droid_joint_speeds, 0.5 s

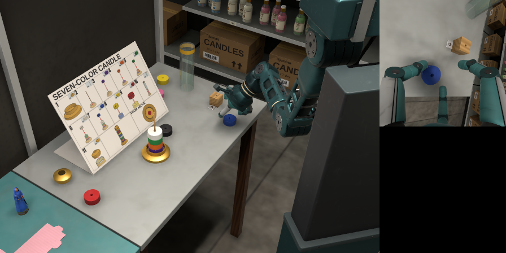R joints 3 14 82 39 -90 43, 555 64 61, 56 11 -82, 49 -84 23, 72, tips 0 -44 153, 39 22 152, -38 22 153. Torso joints 812. Base. Camera -740 526 1114, 74 -18 -64, -22 -98 1

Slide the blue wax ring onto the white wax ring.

[0.00, 0.01, -0.25, 0.02, 0.19, -0.16, 0.58, 0.000, 0.014, 0.000, -0.010, -0.007, 0.000, 0.009, -0.007, 0.000, 0.000, 0.000, 0.000, 0.000]
